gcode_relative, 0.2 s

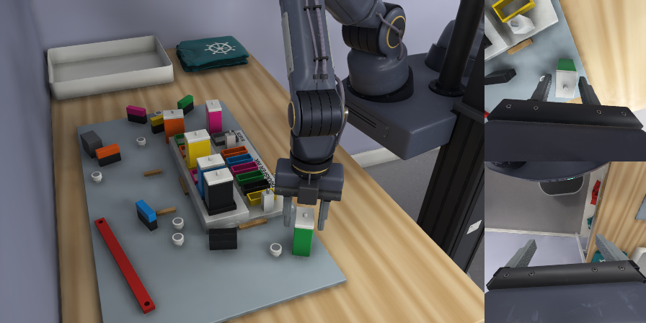R 307 26 382, 0 0 -100, 0 100 0, 110. L -197 562 78, 0 0 -100, -63 -78 0, 50. Base. Camera -651 952 644, 70 -40 -59, -50 -87 0

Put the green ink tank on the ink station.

T2 G91 G1 X0.0 Y0.1 Z-1.3
